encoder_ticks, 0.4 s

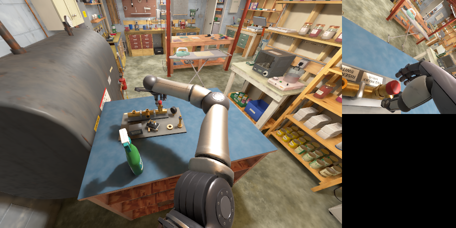R joints 136 78 43 87 -118 -85 86, 468 -522 134, 0 0 -100, 20 -98 0, 50, tips 13 8 105, 18 70 106, 3 71 106, -10 71 103. Torso joints 808. Base. Head -57 43. Camera 97 -70 577, 39 -61 -69, -84 -54 0
3595,2932,2536,3034,708,1083,3021,50,13,8,105,18,70,106,3,71,106,-10,71,103,808,0,0,2048,1395,2540

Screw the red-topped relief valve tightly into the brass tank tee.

3525,2818,2530,2924,802,994,3238,40,13,12,105,18,65,106,3,66,106,-10,66,103,808,0,0,2048,1396,2539
